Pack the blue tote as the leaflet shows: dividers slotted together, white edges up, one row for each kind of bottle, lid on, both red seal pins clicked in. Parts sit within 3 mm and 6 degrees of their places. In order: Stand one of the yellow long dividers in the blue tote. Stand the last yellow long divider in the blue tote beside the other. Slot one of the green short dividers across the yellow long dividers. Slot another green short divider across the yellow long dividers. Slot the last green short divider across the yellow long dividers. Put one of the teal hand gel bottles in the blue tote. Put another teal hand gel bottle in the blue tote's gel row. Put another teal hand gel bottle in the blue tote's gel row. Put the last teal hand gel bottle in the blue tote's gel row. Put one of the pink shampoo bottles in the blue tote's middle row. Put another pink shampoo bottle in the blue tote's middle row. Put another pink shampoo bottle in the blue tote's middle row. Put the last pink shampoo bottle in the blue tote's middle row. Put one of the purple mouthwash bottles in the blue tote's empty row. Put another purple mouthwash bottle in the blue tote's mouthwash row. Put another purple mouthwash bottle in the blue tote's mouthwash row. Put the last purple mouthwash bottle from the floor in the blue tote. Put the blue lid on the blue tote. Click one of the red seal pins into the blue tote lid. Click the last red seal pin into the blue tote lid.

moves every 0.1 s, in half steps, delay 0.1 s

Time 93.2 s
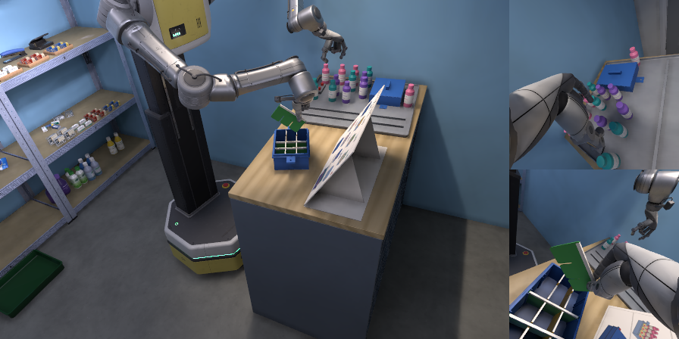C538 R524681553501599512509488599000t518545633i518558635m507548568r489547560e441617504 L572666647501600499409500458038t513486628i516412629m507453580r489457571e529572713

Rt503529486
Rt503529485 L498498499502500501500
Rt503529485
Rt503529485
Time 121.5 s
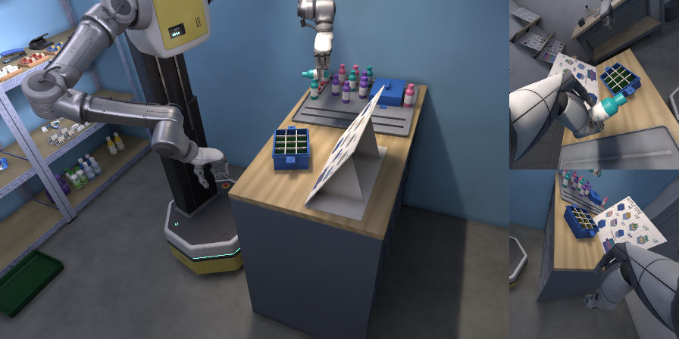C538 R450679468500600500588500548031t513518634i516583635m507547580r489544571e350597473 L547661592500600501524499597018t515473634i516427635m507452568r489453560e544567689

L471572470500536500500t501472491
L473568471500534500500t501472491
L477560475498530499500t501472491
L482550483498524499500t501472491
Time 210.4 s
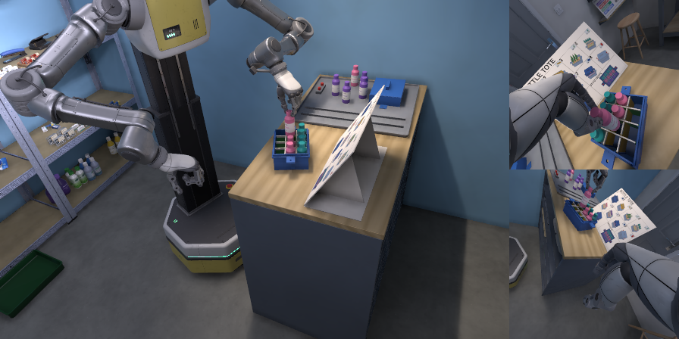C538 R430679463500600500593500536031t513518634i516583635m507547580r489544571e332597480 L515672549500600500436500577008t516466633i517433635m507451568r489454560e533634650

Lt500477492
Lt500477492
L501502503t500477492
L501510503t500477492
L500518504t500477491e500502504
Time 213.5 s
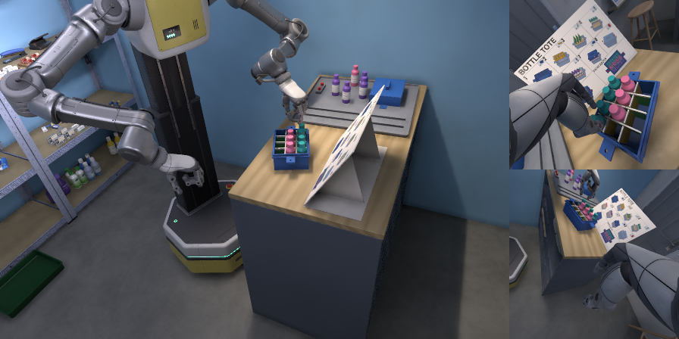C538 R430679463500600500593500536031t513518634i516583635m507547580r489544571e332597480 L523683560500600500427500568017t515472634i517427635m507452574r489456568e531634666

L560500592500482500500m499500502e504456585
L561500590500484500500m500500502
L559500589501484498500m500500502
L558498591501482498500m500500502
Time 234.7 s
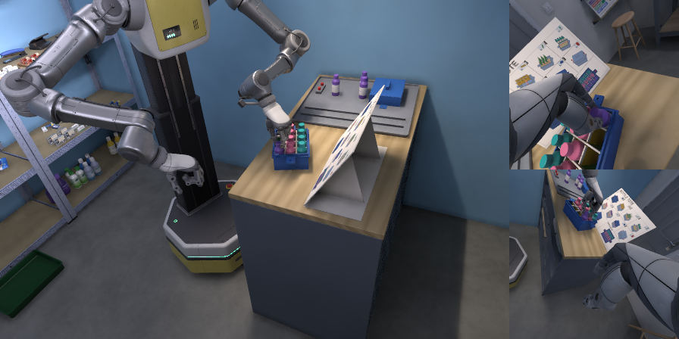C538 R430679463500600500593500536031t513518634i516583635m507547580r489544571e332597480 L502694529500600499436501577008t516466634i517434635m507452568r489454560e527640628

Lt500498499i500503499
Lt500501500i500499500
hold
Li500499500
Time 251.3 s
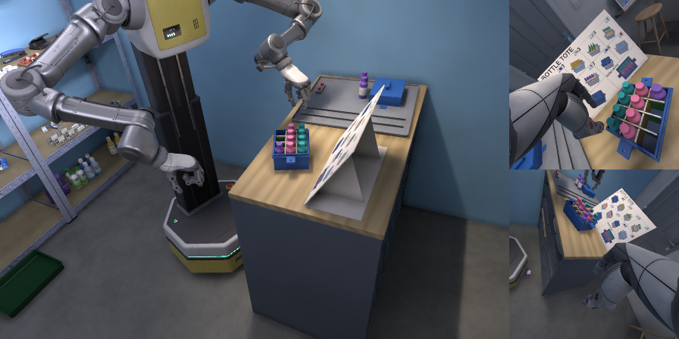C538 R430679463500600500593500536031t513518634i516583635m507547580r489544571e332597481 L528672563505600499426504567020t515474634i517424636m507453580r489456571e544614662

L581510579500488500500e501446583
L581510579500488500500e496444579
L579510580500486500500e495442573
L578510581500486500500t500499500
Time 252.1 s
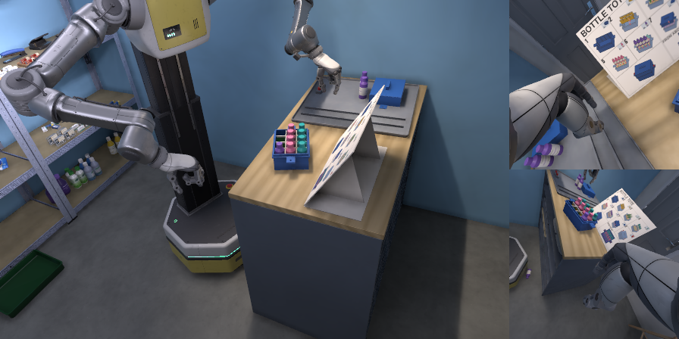C538 R430679463500600500593500536031t513518634i516583635m507547580r489544571e332597481 L563677597502600499414502552018t515473634i516424636m507453580r489456571e540590692

L574508584500488500500
L574508584500488500500
L574510584500486500500
L573510586500486500500
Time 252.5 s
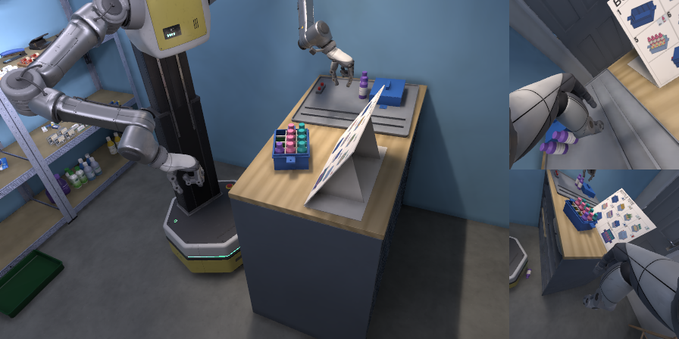C538 R431679463500600500593500536031t513518634i516583635m507547580r489544571e332597481 L579680615502600500410502543018t515473634i516424636m507453580r489456571e538581699

L572510587500488500500
L571508585500488500500
L570508584500486500500e497486505
L568508583500486500500
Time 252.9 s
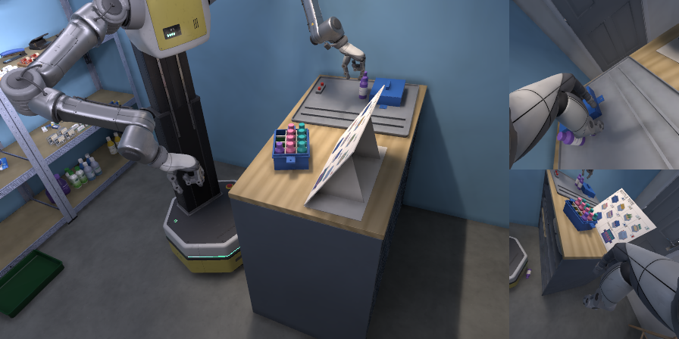C538 R431679463500600500593500536031t513518634i516583635m507547580r489544571e332597481 L595682633501600500406501534018t515473634i516424636m507453580r489456571e536576702

L559510573500488500500
L548512562500490500500
L533516542500492500500
L519518527500494500500
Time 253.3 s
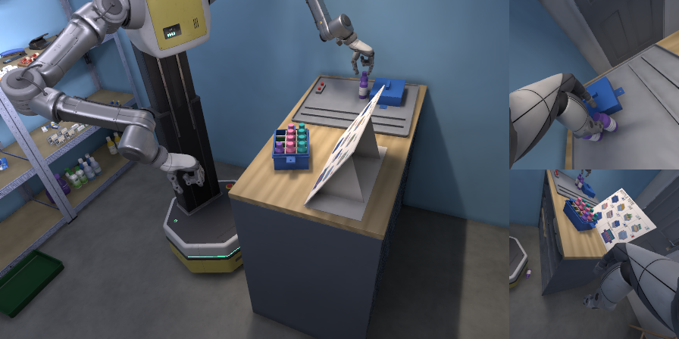C538 R431679463500600500593500536031t513518634i516583635m507547580r489544571e332597481 L606685647500600500404500527018t515473634i516424636m507453580r489456571e535577703

L507510511
hold
L497498501501500498500
hold
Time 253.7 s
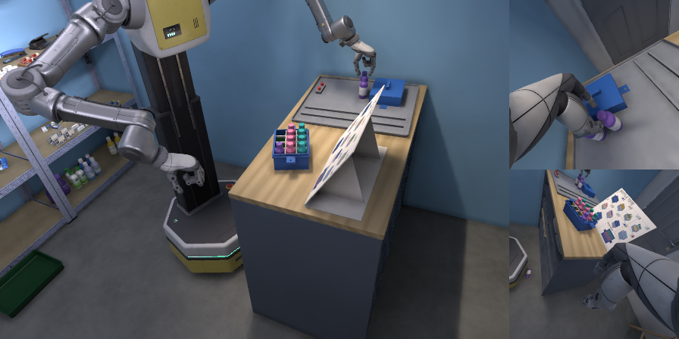C538 R431679463500600500593500536031t513518634i516583635m507547580r489544571e332597481 L608687648500600500403500526018t515473634i516424636m507453580r489456571e535579703

L496502500
L496514500
L497524501
L498526499
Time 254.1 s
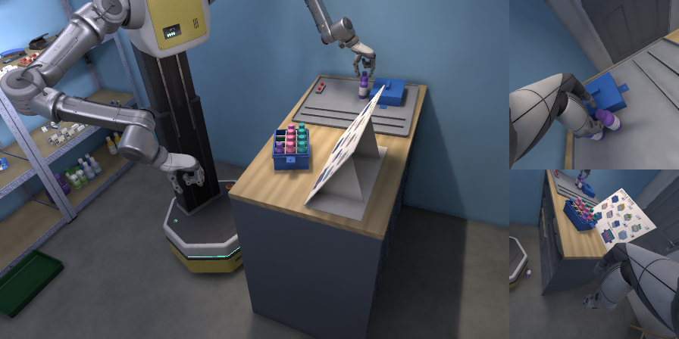C538 R431679463500600500593500536031t513518634i516583635m507547580r489544571e332597481 L608690648500600500403500526018t515473634i516424636m507453580r489456571e535582702

L497522498t500499500i499503499
L497514501t501496501i500506500
Lt501496500i500505500
Lt501496500i501504500
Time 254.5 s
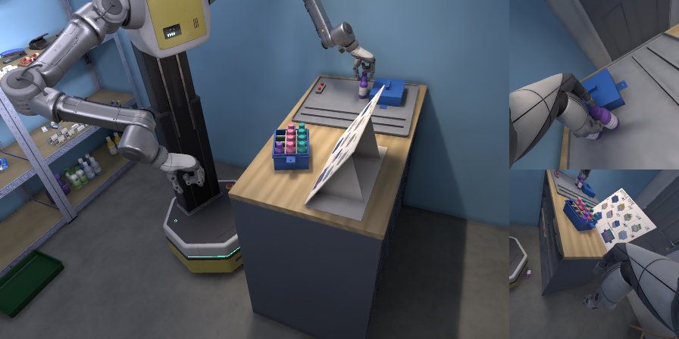C538 R431679463500600500593500536031t513518634i516583635m507547580r489544571e332597481 L608694648500600500403500526013t515470634i516429636m507453580r489456571e535586702

Lt501495500i501505500
Li500505500
Lt501496500i499500500
Lt501494498i501508497
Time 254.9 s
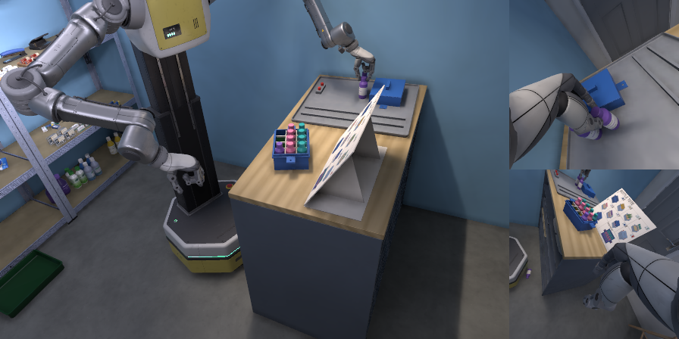C538 R431679463500600500593500536031t513518634i516583635m507547580r489544571e332597481 L608694648500600500403500526009t516467635i516431637m507453580r489456571e535586702

L497492498t503485495i503518494m500500497r500500497
L494470494500502500500t505477491i505527489
L488448481500506500500t505476491m500500496r500500497
L470440455501510498500t505476491m500500497r500500497
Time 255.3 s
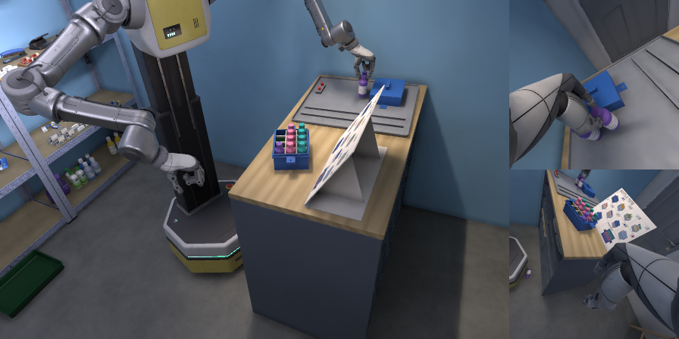C538 R431679463500600500593500536031t513518634i516583635m507547580r489544571e332597481 L607688646500600500404500528006t516465634i520433636m507453577r489456568e535581702

L456446428500512500500i501526489m500500497r500500497
L449460413500512500500t502476491m500500497r500500497e516478479
L447472407500512500500t503476491m500500497r500499497e515494478
L444478405499510502500t503476491m500500497r500499497
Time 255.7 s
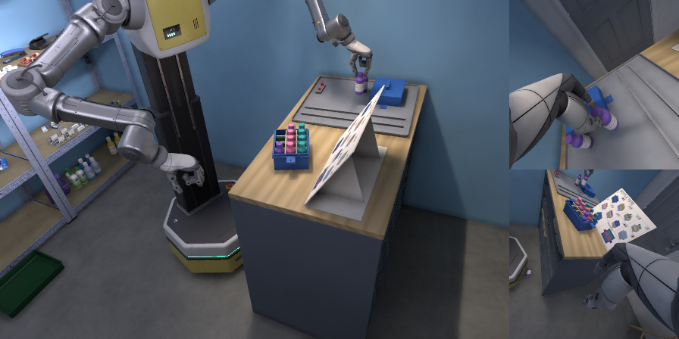C538 R430679463500600500593500536031t513518634i516583635m507547580r489544571e332597480 L597680628501600500407501536007t516465634i517433635m507453573r489456564e538576699

L442478409499510502500t503476491m500500497r500499497
L439478410500512500500t502476491m500500497
L436478410500512500500t502476491m500500497r500499498
L435478412500510500500t502476491m500499498
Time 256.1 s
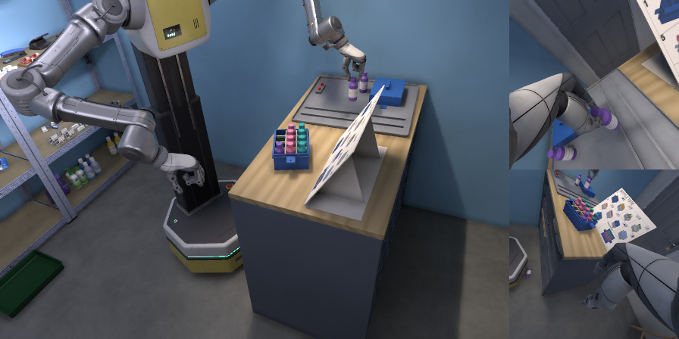C538 R431679463500600500593500536031t513518634i516583635m507547580r489544571e332597481 L584675609501600500410501544007t516465634i517433635m507452569r489455561e540580695

L432478413500510500500t502476491r499499499e520528461
L430478416499512502500t502476491m500499499r499499499
L429478418499512502500t502476491
L426478420500512500500t502476491
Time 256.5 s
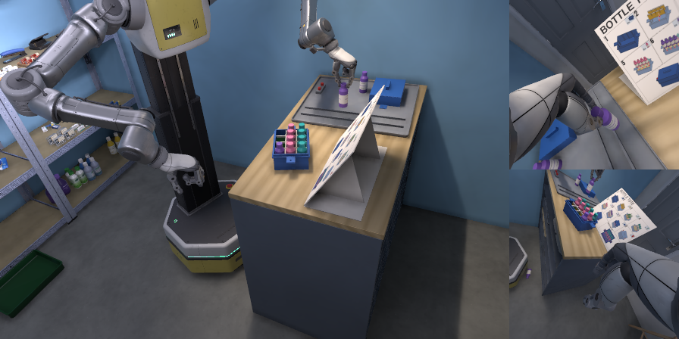C538 R431679463500600500593500536031t513518634i516583635m507547580r489544571e332597480 L570671590500600500414500551007t516465634i517433635m507451568r488454560e544587686

L422478423500512500500t502476491
L421478425500510500500t502476491e518538437
L419478428500510500500t502476491
L418478430500512500500t502476491
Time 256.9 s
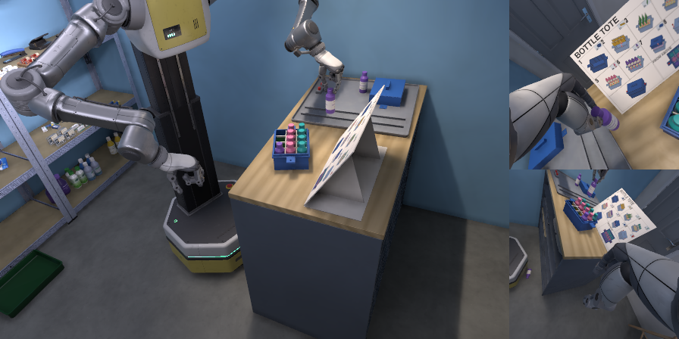C538 R430679463500600500593500536031t513518634i516583635m507547580r489544571e332597481 L553667574501600500418501557007t516465634i517433635m507451567r488454560e548595674

L414478432499512502500t502476491
L413478434500512500500t502476491e508540422
L411480438500510500500t502476491e506536413
L410480439500510500500t502476491
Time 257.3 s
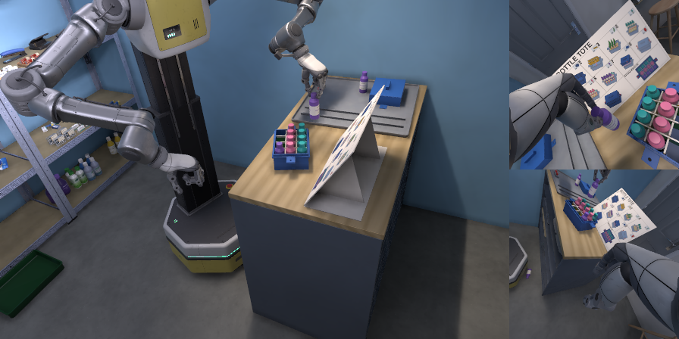C538 R430679463500600500593500536031t513518634i516583635m507547580r489544571e332597481 L534662559501600500423501564007t516465634i517433635m507451567r488454560e549604658

L408480443502512501500t502476491
L406482444502512501500t502476491
L411488447499512502500t502476491e486532409
L418504453499512502500t502476491i504525490e481530420
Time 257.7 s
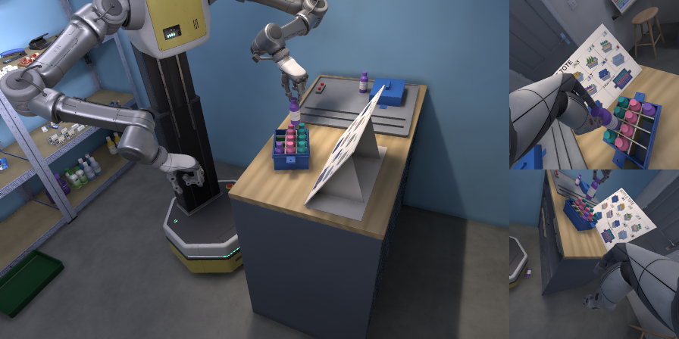C538 R430679463500600500593500536031t513518634i516583635m507547580r489544571e332597481 L515659546500600500429500571007t516465634i517433635m507451567r488454560e547613638

L431520463500510500500t502476491e480530435
L450536474500510500500t502476491
L468546484499510502500t502476491
L485548494499508502500t502476491
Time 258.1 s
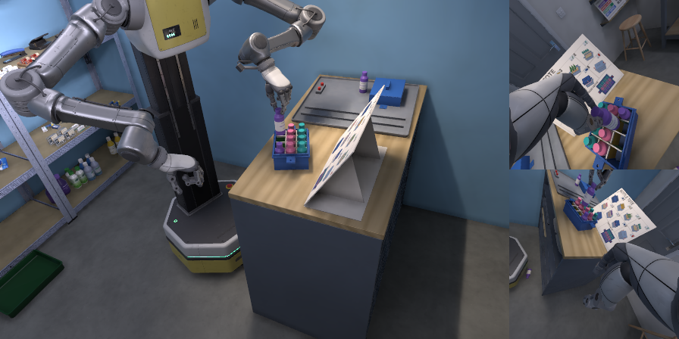C538 R430679463500600500593500536031t513518634i516583635m507547580r489544571e332597481 L503666539500600501435500576007t516465634i517433635m507451567r488454560e542619629

L496538502t502476491
L500520504t502476491
Lt502476491
Lt502476491
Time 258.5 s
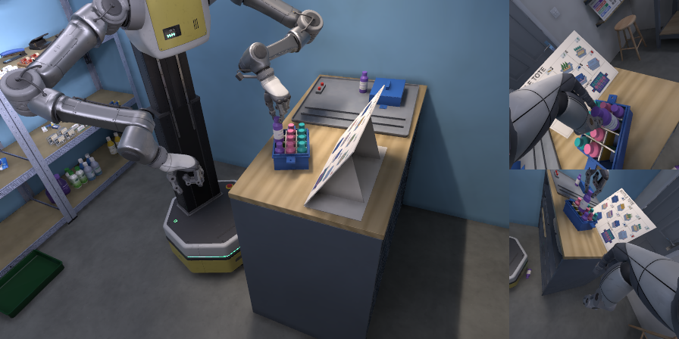C538 R430679463500600500593500536031t513518634i516583635m507547580r489544571e332597481 L503672539500600500436500577007t516465634i517433635m507451567r488454560e541622630

Lt501476491
L501500503t501476491
L503508506498502503500t501476491
L505514507497502505500t501476491
L505516507t501476491
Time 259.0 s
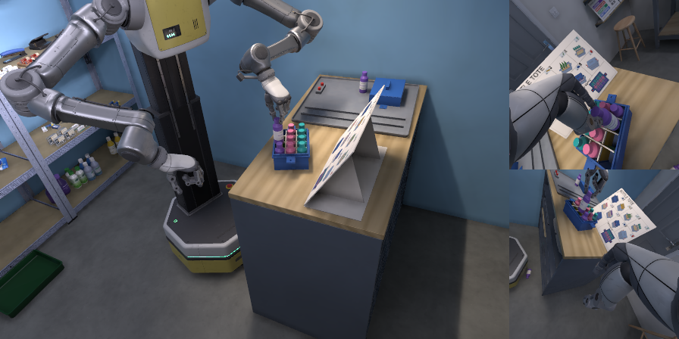C538 R430679463500600500593500536031t513518634i516583635m507547580r489544571e332597481 L503674539498600499437499577007t516465634i517433635m507451567r488454560e541622632

L502518504t501476491
L501518503t501476491e497504501
L499514502t501476491e500502500
Lt501476491
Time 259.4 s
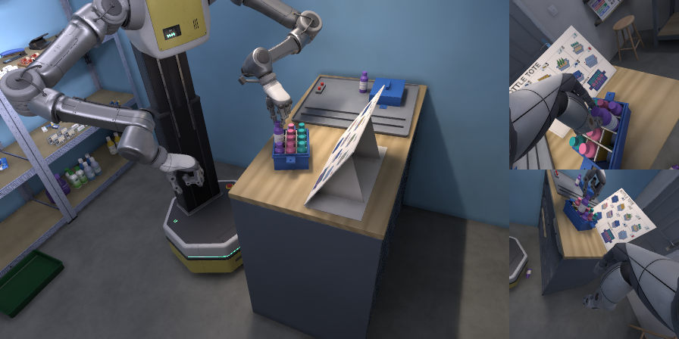C538 R430679463500600500593500536031t513518634i516583635m507547580r489544571e332597481 L503678540498600499437499577007t516465634i517433635m507451567r488454560e540624633

Lt501476491
Lt501476491
L501498503t501476491
L501504503t501475491
L501524503t501475491
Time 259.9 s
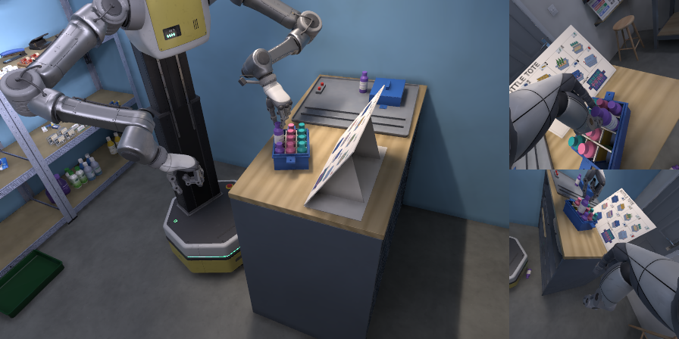C538 R430679463500600500593500536031t513518634i516583635m507547580r489544571e332597481 L503678540498600499437499577007t516465634i517433635m507451567r488454560e540624633

L501544503497500501500t501476491
L500552504t500476491
L500552504t500475490e487518506
L500542504t500475490e492512502
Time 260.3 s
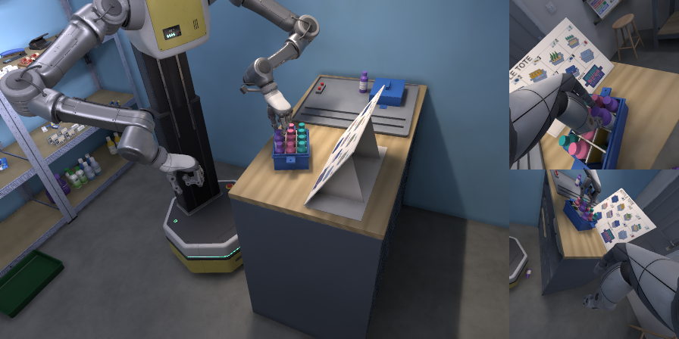C538 R430679463500600500593500536031t513518634i516583635m507547580r489544571e332597481 L503689540497600498437500577007t516465634i517433635m507451567r488454560e537629635

L501530503t500475491
L501516503t500476491
Lt500484495i503517495
Lt500496499i501504499
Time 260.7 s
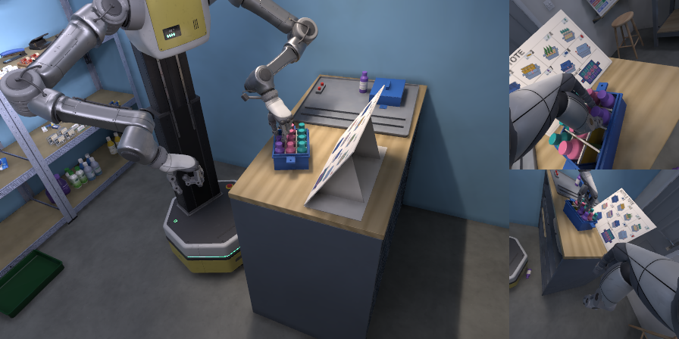C538 R430679463500600500593500536031t513518634i516583635m507547580r489544571e332597481 L504693540497600498437500577007t516465634i517433636m507451567r488454560e536630635

Lt500501500i499500500
Li499500500
Li500500499
Lt500500499i500499499
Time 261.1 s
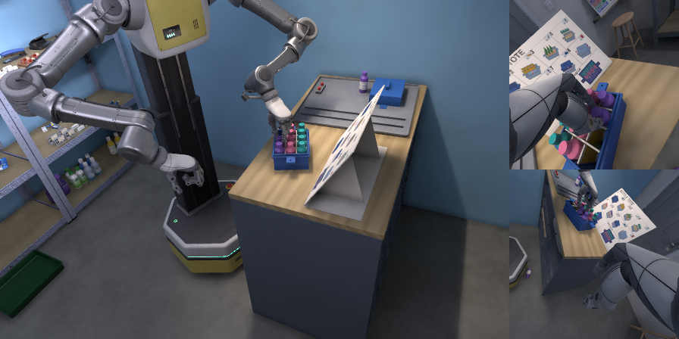C538 R430679463500600500593500536031t513518634i516583635m507547580r489544571e332597481 L504693540497600498437500577010t516467634i516431636m507451567r488454560e536630635

Lt499503499i500497499
Lt499506500i500495500m500501505r500502504
Lr500501505
Lt500503501m500500506r500500507
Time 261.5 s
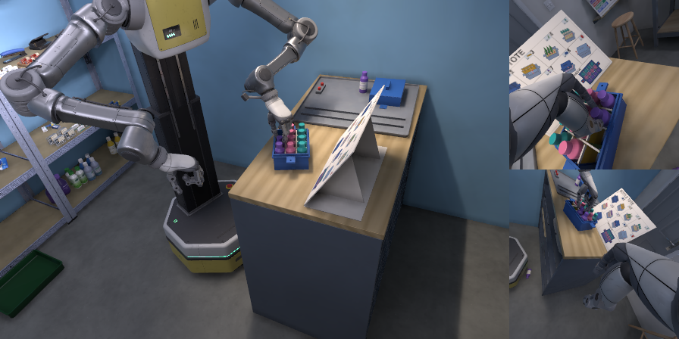C538 R430679463500600500593500536031t513518634i516583635m507547580r489544571e332597481 L504693540497600498437500577017t515472634i516426635m507452571r488455563e536630635

L501490503499498502500m499500507r501501506
L501468505500496500500i500501500m499501506r501501505
L510452515500492500500r501502504
L531454539500488500500m500500502e523470529
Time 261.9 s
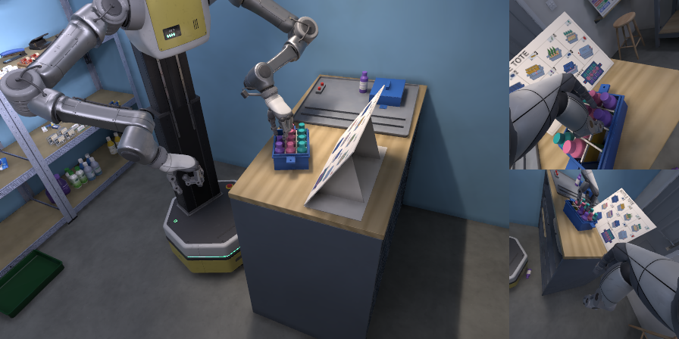C538 R430679463500600500593500536031t513518634i516583635m507547580r489544571e332597481 L505688541497600498434500575018t515473634i517426635m506453578r489456570e537629636

L554466563500486500500m500500502e526464559
L568482578500484500500e524462578
L571494585503486499500e518462584
L571500585503486499500e514458584
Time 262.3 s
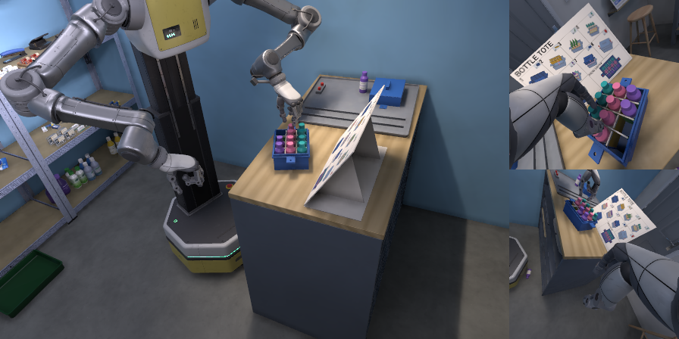C538 R430679463500600500593500536031t513518634i516583635m507547580r489544571e332597481 L518683556498600498426500568017t515473634i517426635m507453580r490457571e542621652

L571500582500486500500e510456584
L571500582500486500500e506452582
L570500584501486498500e504448578
L571500585501486498500e499446573
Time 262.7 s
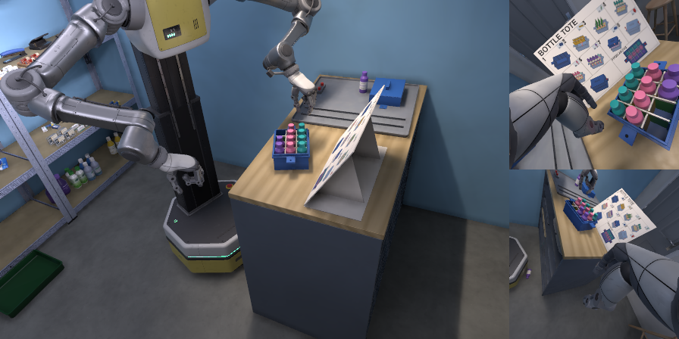C538 R430679463500600500593500536031t513518634i516583635m507547580r489544571e332597481 L533683573498600498420500560017t515473634i517426635m507453580r490457571e544610671

L571500585500486500500e495444569
L572498583500486500500e494442563
L570500584501484498500e493442556
L570500584501484498500
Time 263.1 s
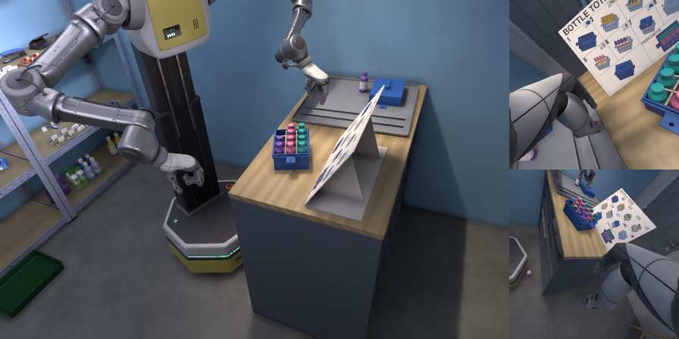C538 R430679463500600500593500536031t513518634i516583635m507547580r489544571e332597481 L549684591498600498414500551017t515473634i517426635m507453580r490457571e543597685

L571498582501486498500
L571498582500486500500
L571498582500486500500
L570500584501486498500
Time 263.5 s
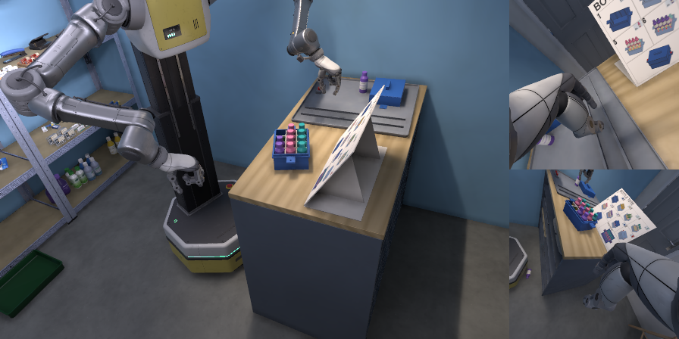C538 R430679463500600500593500536031t513518634i516583635m507547580r489544571e332597480 L565684609499600498409499541017t515473634i517426635m507453580r490457571e539585695

L570500584501486498500e489456524
L570498584501486498500e493456517
L569498581501486498500
L569498581500486500500
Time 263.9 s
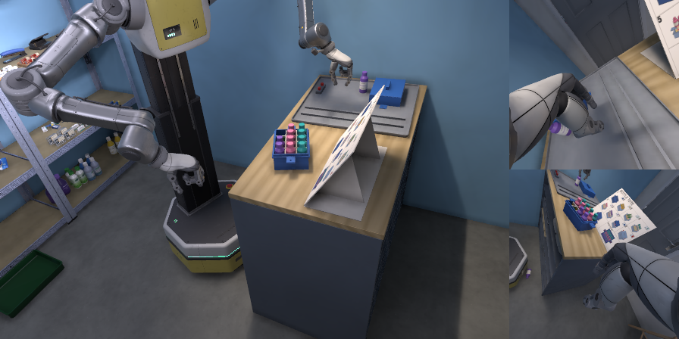C538 R430680463500600500593500536031t513518634i516583635m507547580r489544571e332598480 L580684626499600499405500531017t515473634i517426635m507453580r490457571e537576700

L571496582500486500500
L570500584501486498500
L570498584501484498500
L569498581501484498500
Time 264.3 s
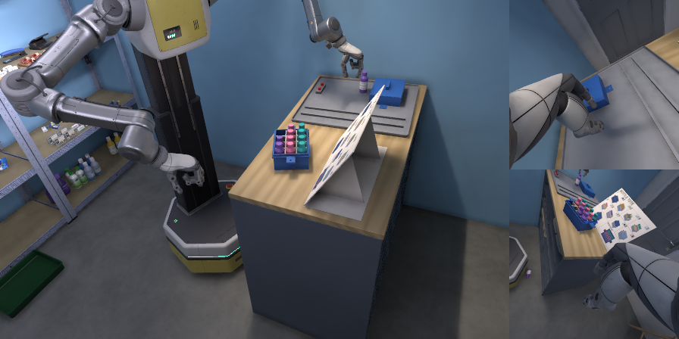C538 R431679463500600500593500536031t513518634i516583635m507547580r489544571e332598480 L596684644499600499402499521017t515473634i517426635m507453580r490457571e535572703

L564502578501486498500
L557502570501488498500
L548506557501490498500
L533510542501490498500
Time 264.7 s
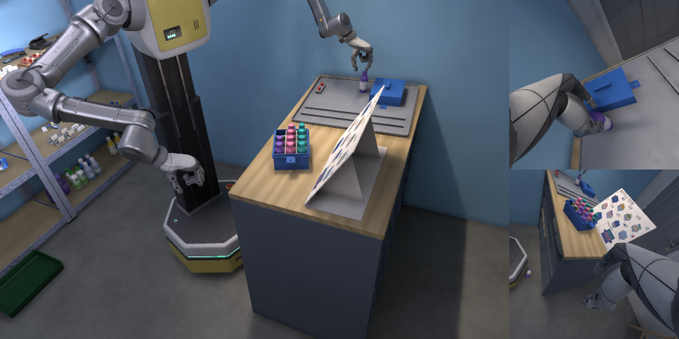C538 R431679463500600500593500536031t513518634i516583635m507547580r489544571e332598480 L609685659499600499401499512017t515473634i517426635m507453580r490457571e535573703

L521512528501492498500
L508506514
hold
hold
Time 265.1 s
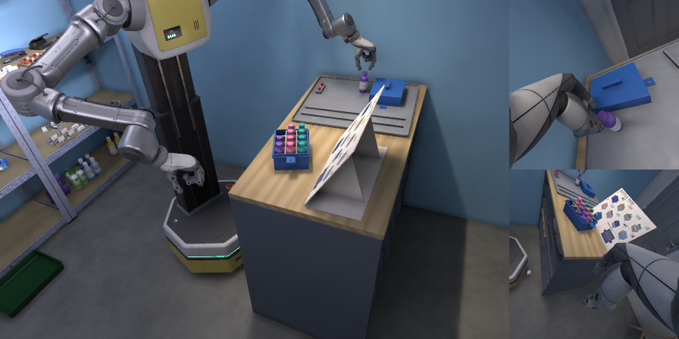C538 R431679463500600500593500536031t513518634i516583635m507547580r489544571e332598480 L612687663500600499400500509017t515473634i517426635m507453580r490457571e535576703

hold
hold
L497498498
L495498497
L495496497
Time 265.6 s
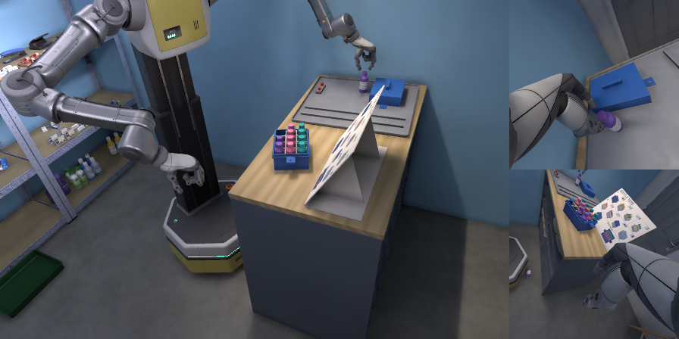C538 R431679463500600500593500536031t513518634i516583635m507547580r489544571e332598480 L612687662500600500400500509017t515473634i517426635m507453580r490457571e535576703

hold
hold
L497500501
L497512501
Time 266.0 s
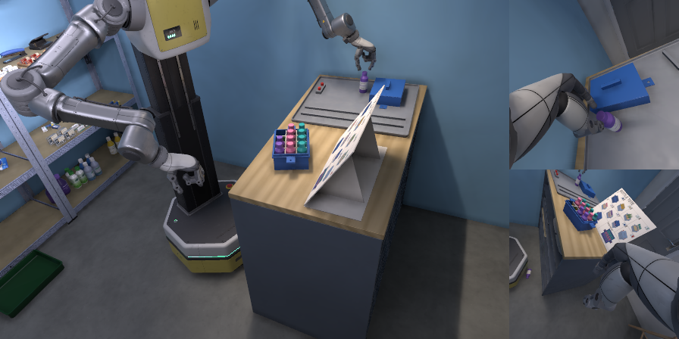C538 R431679463500600500593500536031t513518634i516583635m507547580r489544571e332598480 L612687662500600500400500509017t515473634i517426635m507453580r490457571e535576703

L497524501
L497526501
L497524501t500498500
L497514501t501494500i500504500
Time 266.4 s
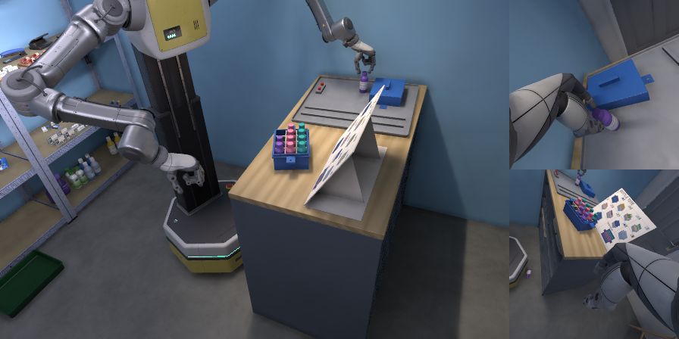C538 R431679463500600500593500536031t513518634i516583635m507547580r489544571e332598480 L612693662500600499400500509017t515473634i517426635m507453580r490457571e535581703

L497506501
Lt501495500i500505500
Lt501496500i500505500
Lt501496500i500502500
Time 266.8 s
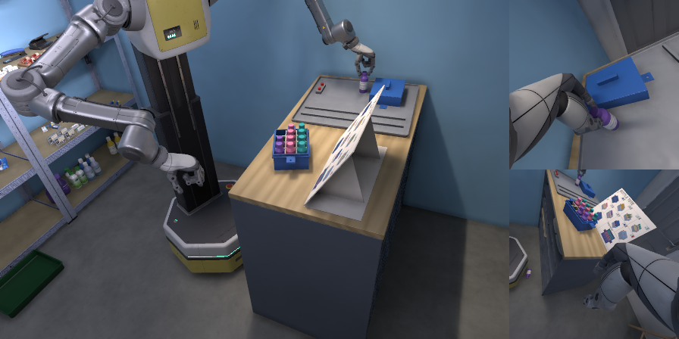C538 R431679463500600500593500536031t513518634i516583635m507547580r489544571e332598480 L612694662500600500400500509009t516466635i517430636m507453580r490457571e535582703

Lt500495499i500505499
Lt501486495i502515495m500500498r500499498
L496494500t502477491i504524491m500500496r500500497
L496474495500504500500t502476490i504525490r500500497
L493450484501506498500t502475491i504525490m500500497r500500497
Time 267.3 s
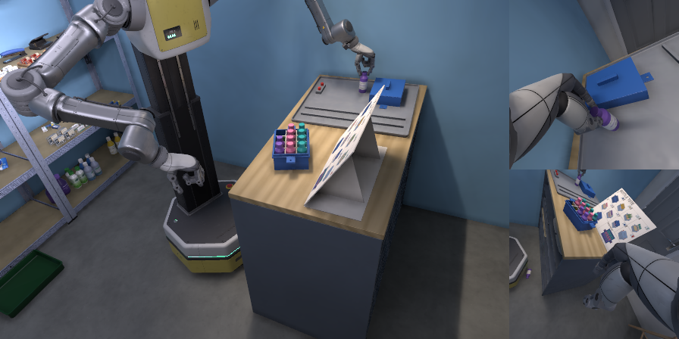C538 R431679463500600500593500536031t513518634i516583635m507547580r489544571e332598480 L611692661500600500400500510006t516464634i517432635m507453576r490457568e535580703

L484440456500510500500t502476491m500500497r500500497
L475440428500512500500t502476491m500500497r500500497
L470444411500512500500t502476491m500500497r500500497
L470450407500512500500t502476491m500500497r500499497
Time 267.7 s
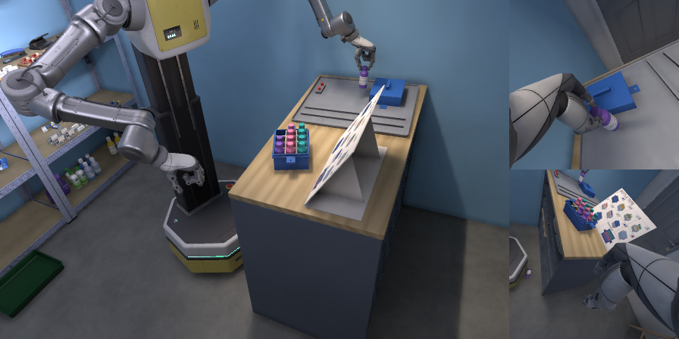C538 R431679463500600500593500536031t513518634i516583635m507547580r489544571e332598480 L607680648501600500402501518006t516464634i518432635m507453573r490456565e536572702

L469456406500514500500t502476491m500500497r500499497
L466456407500514500500t502476491m500500497
L461458406499514502500t502476491m500499497r499499498
L460460405499514502500t502476491e518500473
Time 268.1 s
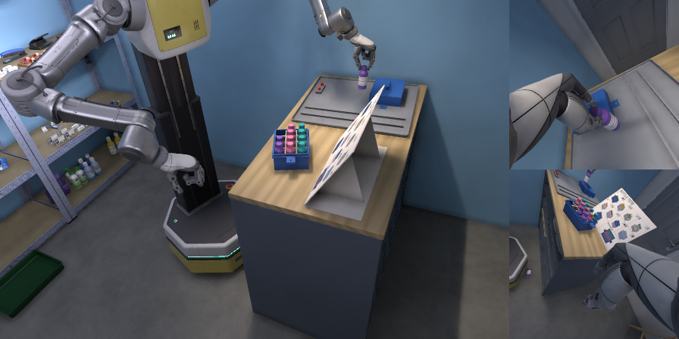C538 R431679463500600500593500536031t513518634i516583635m507547580r489544571e332598480 L601671627500600500404500527006t516464634i518432635m507453569r489455562e538570698

L455460405500514500500t502476491r499499499
L452462408500514500500t502476491m500499499r500499499
L447468412500514500500t502476491
L441470413500514500500t502476491
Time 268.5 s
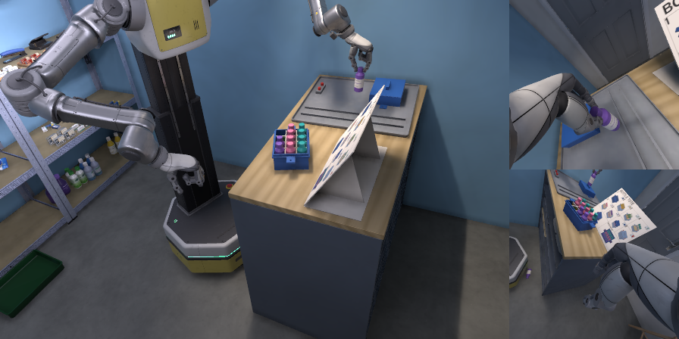C538 R431679463500600500593500536031t513518634i516583635m507547580r489544571e332598480 L591664607500600500407500537007t516464634i518432635m507451568r489454560e542572693

L438472416500514500500t502476491
L432476417499514502500t502476491
L426480420499514502500t502476491e521528455
L422482423500514500500t502476491e521526455
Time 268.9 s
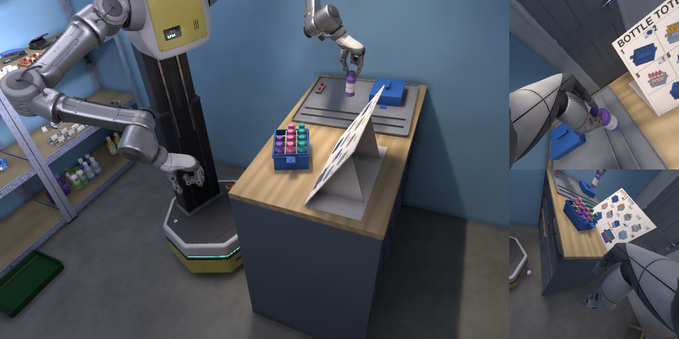C538 R431679463500600500593500536031t513518634i516583635m507547580r489544571e332597480 L576659589500600500411500546007t516464634i518432635m507451568r489454560e546577685

L420486426500516500500t502476491
L415492431500516500500t502476491
L412492436500514500500t502476491
L409500441499514502500t502476491
